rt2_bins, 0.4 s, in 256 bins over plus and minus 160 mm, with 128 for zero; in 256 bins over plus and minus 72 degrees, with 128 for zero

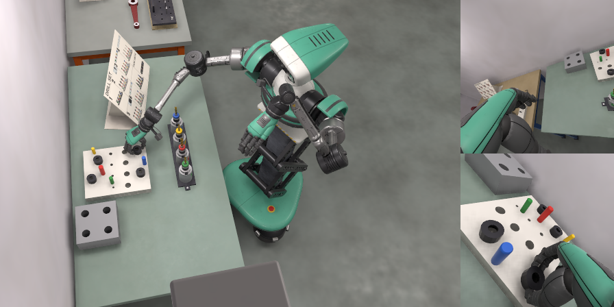R 642 -352 54, 0 -1 -100, 97 -23 0, 35, tips 15 20 124, 24 71 126, 6 70 125, -10 40 61, -21 40 55. L 438 153 539, 0 0 -100, -100 0 0, 96, tips 15 12 123, 21 -106 124, 4 -106 125, -13 -107 122, -28 -104 102. Base. Camera 1145 668 1834, -40 -34 -85, -74 67 8

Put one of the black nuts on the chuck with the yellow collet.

0 125 130 145 128 128 129 202 128 129 128 128 127 128 128 127 128 128 128 126 127 129 126 128 128 128 128 128 128 0 128 128 128 128 128 128 128 128 128 128 128 128 128 128 128 128 128 128
